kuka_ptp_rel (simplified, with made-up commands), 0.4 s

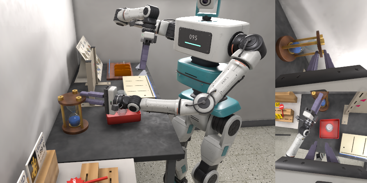R joints 107 46 -79 133 -80 93 119, 347 -131 284, 24 9 -97, -48 -86 -20, 34. L joints 44 -3 -62 58 -126 -4 73, 633 -216 162, 64 -77 1, 0 0 100, 23. Torso joints 388. Base. Camera 977 748 645, -51 -75 -42, -83 56 0

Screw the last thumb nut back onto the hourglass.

L: PTP_REL {A1 -0.05, A2 -0.09, A3 0.25, A4 -0.07, A5 -0.10, A6 0.06, A7 -0.24}
L: GRIP(40.2)
